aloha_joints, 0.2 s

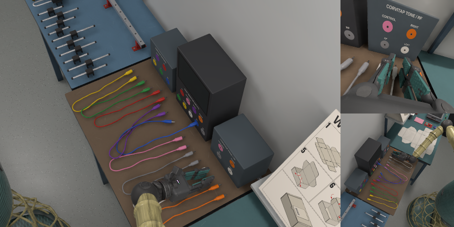R joints 97 56 51 124 -8 68 116, 766 -275 36, 95 -6 -31, -7 -100 0, 22. Torso joints 614. Camera 367 -743 1333, 27 48 -83, 87 -49 0
[1.686, 0.986, 0.884, 2.170, -0.147, 1.194, 2.018, 0.20, 0.614]

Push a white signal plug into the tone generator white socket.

[1.678, 0.986, 0.881, 2.165, -0.162, 1.187, 2.024, 0.20, 0.614]
